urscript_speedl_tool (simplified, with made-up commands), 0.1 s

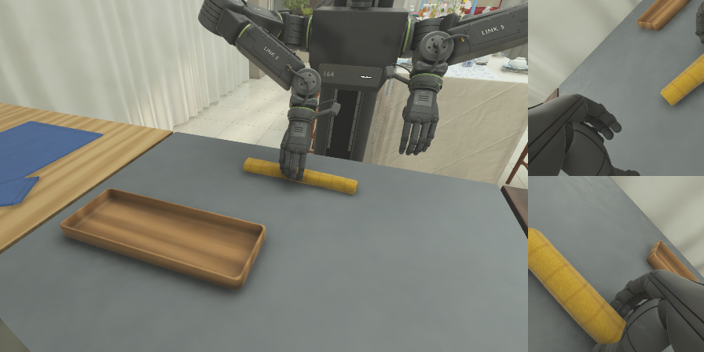R 88 378 598, 0 100 0, -25 0 -97, 41, tips 13 13 105, 17 66 105, 3 67 105, -11 65 102, -23 67 92. L 319 300 588, 0 100 0, 36 0 93, 46, tips 12 -10 104, 18 -69 105, 3 -69 106, -11 -69 102, -23 -70 92. Base. Camera 403, 0 55 83, 100 0 0

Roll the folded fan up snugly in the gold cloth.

right: speedl(in_tool([0.000, 0.000, 0.000, 0.20, 0.05, 0.00]), a=5)
right: rq_move(191)
right: set_thumb([0.000, 0.032, 0.000])
right: set_index([0.000, -0.036, 0.000])
right: set_middle([0.000, -0.037, 0.000])
right: set_ring([0.000, -0.039, 0.000])
right: set_little([0.000, -0.033, 0.000])
left: speedl(in_tool([0.000, 0.000, 0.000, 0.00, 0.00, 0.00]), a=5)
left: rq_move(111)
left: set_thumb([0.000, 0.000, 0.000])
left: set_index([0.000, 0.000, 0.000])
left: set_middle([0.000, 0.000, 0.000])
left: set_ring([0.000, 0.000, 0.000])
left: set_little([0.000, 0.000, 0.000])
set_base([0.000, 0.000, 0.00])
